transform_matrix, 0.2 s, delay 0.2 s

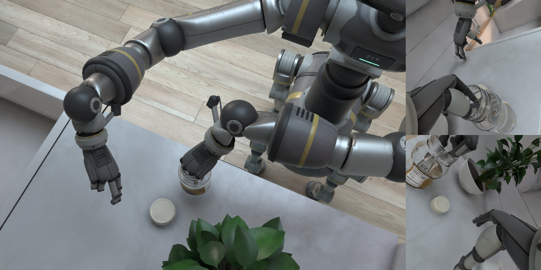R 697 -443 1062, 33 -16 -93, 50 87 3, 81, tips 12 -9 104, 20 87 105, 6 88 106, -8 34 55, -18 33 50. L 578 -275 1052, 0 0 -100, -85 53 0, 0, tips 13 -34 104, 13 -47 105, 5 -37 51, -8 -36 47, -18 -35 43. Camera 826 -140 1935, -34 -16 -93, -41 91 0
right matrix: -0.800 0.499 0.334 0.697 0.475 0.866 -0.156 -0.443 -0.367 0.034 -0.930 1.062; gripper: 0.081; thumb: 0.012 -0.009 0.104; index: 0.020 0.087 0.105; middle: 0.006 0.088 0.106; ring: -0.008 0.034 0.055; little: -0.018 0.033 0.050
left matrix: -0.534 -0.846 0.002 0.578 -0.846 0.534 -0.005 -0.275 0.003 -0.004 -1.000 1.052; gripper: 0.000; thumb: 0.013 -0.034 0.104; index: 0.013 -0.047 0.105; middle: 0.005 -0.037 0.051; ring: -0.008 -0.036 0.047; little: -0.018 -0.035 0.043

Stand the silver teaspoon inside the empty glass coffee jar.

right matrix: -0.799 0.500 0.334 0.698 0.476 0.865 -0.157 -0.443 -0.367 0.034 -0.929 1.062; middle: 0.005 0.088 0.106; little: -0.018 0.032 0.050
left matrix: -0.534 -0.845 0.000 0.578 -0.845 0.534 -0.005 -0.275 0.004 -0.002 -1.000 1.051; gripper: 0.007; thumb: 0.013 -0.024 0.104; index: 0.013 -0.053 0.105; middle: 0.005 -0.037 0.058; ring: -0.008 -0.034 0.051; little: -0.018 -0.034 0.046
